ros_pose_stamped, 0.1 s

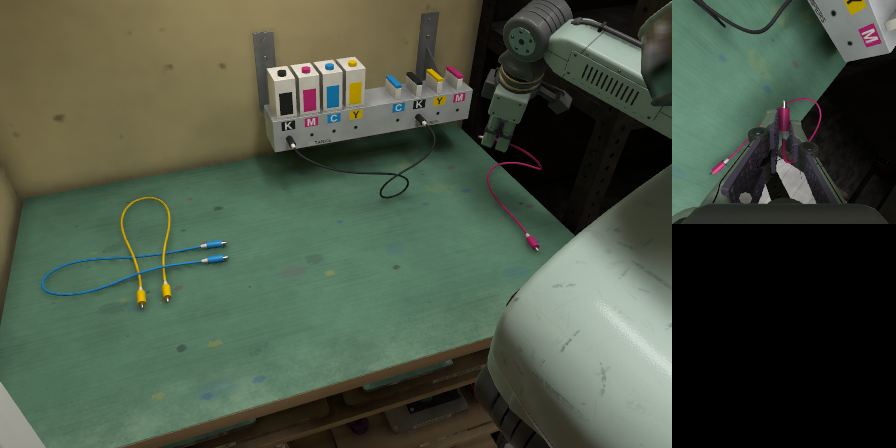R 610 -400 149, 28 -28 -92, 37 -85 38, 12. Base. Camera 128 339 628, 61 -47 -63, -61 -79 0
pose: {position: {x: 0.6095, y: -0.4000, z: 0.1489}, orientation: {x: 0.955, y: 0.215, z: 0.109, w: 0.173}}
gripper: {position: 0.0116}
base: {forward: 0.0000, left: 0.0000, turn_left: 0.000}

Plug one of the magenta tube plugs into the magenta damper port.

pose: {position: {x: 0.6291, y: -0.4090, z: 0.1499}, orientation: {x: 0.986, y: 0.079, z: 0.102, w: 0.105}}
gripper: {position: 0.0002}
base: {forward: -0.0001, left: 0.0000, turn_left: 0.000}
